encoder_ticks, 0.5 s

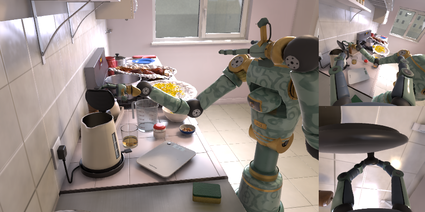R joints 41 17 9 81 11 -31 -19, 601 -344 1215, 98 -21 2, 4 29 96, 14, tips 0 -14 96, 0 12 97. L joints 72 34 -11 91 -54 86 -106, 368 119 1434, -7 -100 -7, -99 5 16, 83, tips 0 50 96, 0 -49 97. Torso joints 514. Camera 826 558 1531, -44 -81 -39, -88 47 -1
2515,2245,2151,2973,2174,1691,1835,14,0,-14,96,0,12,97,2871,2438,1924,3080,1438,3025,842,83,0,50,96,0,-49,97,514

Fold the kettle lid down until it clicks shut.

2572,2282,2063,2946,2164,1574,1736,1,0,1,90,0,-10,85,2874,2438,1924,3079,1438,3026,843,83,0,50,96,0,-49,97,513
